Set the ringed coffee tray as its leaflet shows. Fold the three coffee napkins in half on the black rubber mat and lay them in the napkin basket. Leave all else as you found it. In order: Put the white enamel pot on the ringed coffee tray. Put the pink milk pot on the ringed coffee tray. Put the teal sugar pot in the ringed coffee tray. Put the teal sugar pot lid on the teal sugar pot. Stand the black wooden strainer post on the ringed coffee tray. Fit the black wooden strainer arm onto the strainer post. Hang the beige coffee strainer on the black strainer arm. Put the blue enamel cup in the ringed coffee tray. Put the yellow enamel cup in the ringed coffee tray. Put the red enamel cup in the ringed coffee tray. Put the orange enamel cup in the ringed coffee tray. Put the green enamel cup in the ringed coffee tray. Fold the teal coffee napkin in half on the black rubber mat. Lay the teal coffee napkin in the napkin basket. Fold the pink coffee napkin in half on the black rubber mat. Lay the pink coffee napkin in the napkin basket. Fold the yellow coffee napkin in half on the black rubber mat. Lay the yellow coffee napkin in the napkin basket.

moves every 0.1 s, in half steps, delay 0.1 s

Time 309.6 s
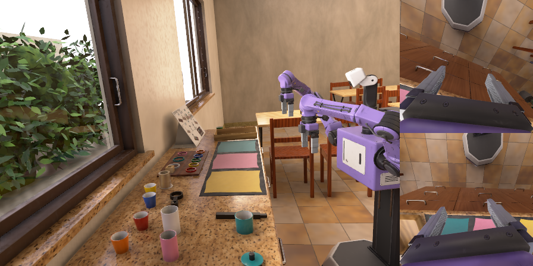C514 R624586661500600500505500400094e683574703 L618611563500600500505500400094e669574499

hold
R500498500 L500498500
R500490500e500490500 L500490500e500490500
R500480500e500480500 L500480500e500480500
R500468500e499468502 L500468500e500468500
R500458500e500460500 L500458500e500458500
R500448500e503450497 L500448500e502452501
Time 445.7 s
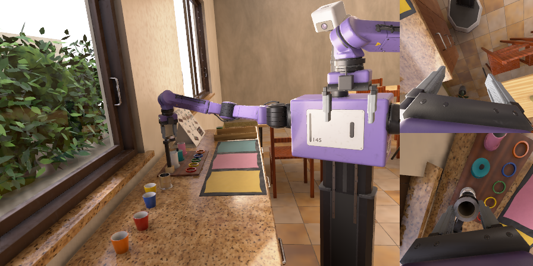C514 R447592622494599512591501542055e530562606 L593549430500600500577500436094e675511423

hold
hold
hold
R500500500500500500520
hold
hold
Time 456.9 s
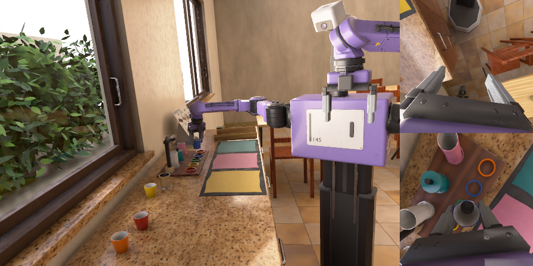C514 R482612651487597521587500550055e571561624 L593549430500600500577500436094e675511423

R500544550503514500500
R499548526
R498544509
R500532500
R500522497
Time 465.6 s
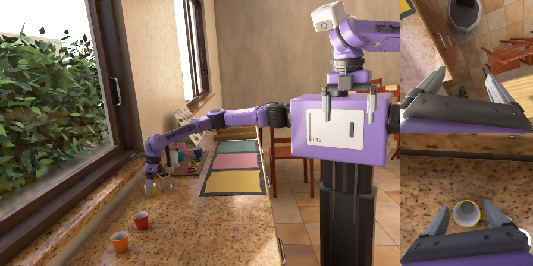C514 R427632540474597498492500600080e513566582 L593549430500600500577500436094e675511423

R502500501500500500496
hold
R500500500500500500496
R501500498500500500496
R501500498500500500496
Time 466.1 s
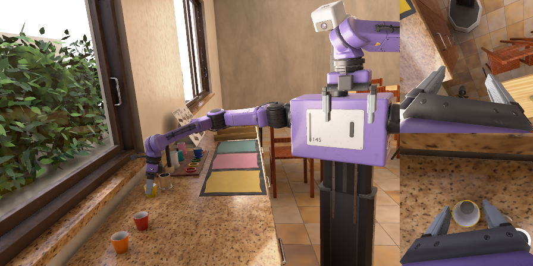C514 R427632540474597498492500600072e513566582 L593549430500600500577500436094e675511423

R500500500500500500496
R500498500500500500496
R500500500500500500496
R500500500500500500496
R500500500500500500496
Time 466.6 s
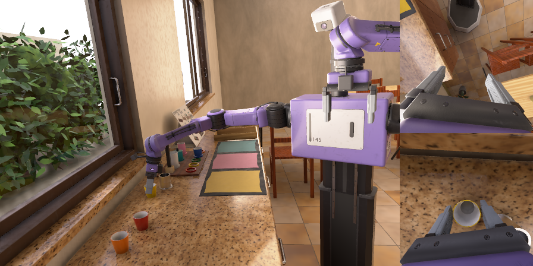C514 R427632540474597498492500600062e513566582 L593549430500600500577500436094e675511423

R500500500500500500496
R500498500500500500496
R500498500500500500496
R501500498500500500496
R501500498500500500496
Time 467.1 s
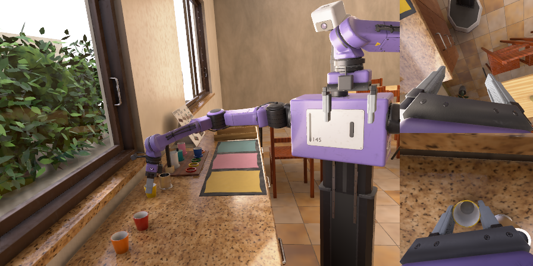C514 R427632540474597498492500600054e513566582 L593549430500600500577500436094e675511423

hold
R500500500500500500496
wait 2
R500490500
R500476500
R500450500
R502428501
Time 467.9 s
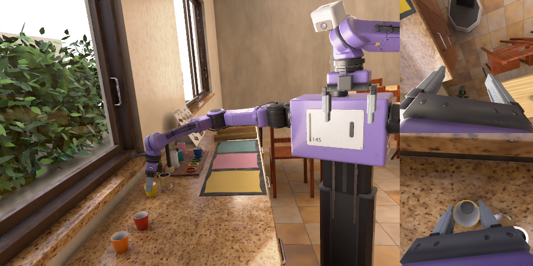C514 R427628540474597498492500600053e513566583 L593549430500600500577500436094e675511423

R506404502500504500500
R515396507500508500500
R534410521500518500500
R555438534498530499500
R569466543500538497500
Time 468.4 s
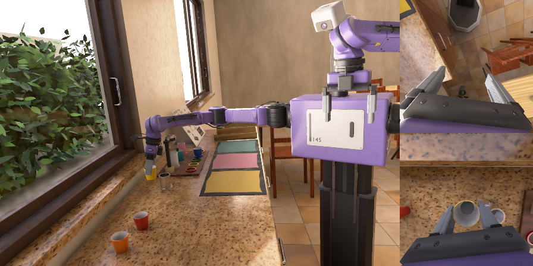C514 R432609543473596500502500600053e517562589 L593549430500600500577500436094e675511423

R576486544500542497500
R577496545501542498500
R577502545501542498500e547492556 Le502500501
R577502545500542497500
R576502547500542497500
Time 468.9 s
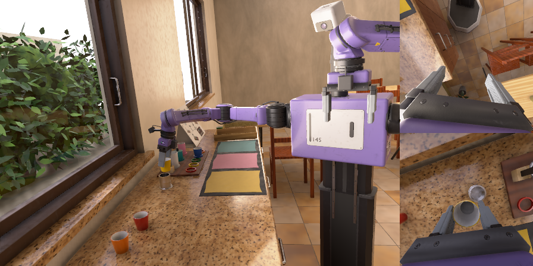C514 R449607554475596509534500594053e527562603 L593549430500600500577500436094e675511423

R573500550500542497500
R571502555500542497500
R565502563500542497500
R559504569501542498500
R550506580501542498500
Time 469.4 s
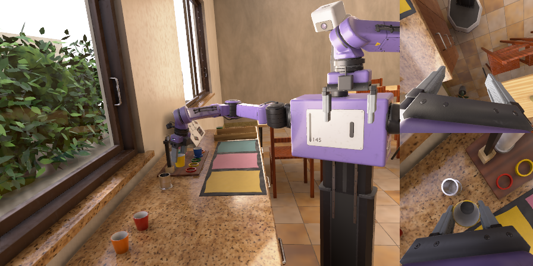C514 R464607566479597516562501578053e539559612 L593549430500600500577500436094e675511423

R542508589501542498500
R533508600500542497500
R527510607501540498500
R522510613500540500500
R519510613500542500500
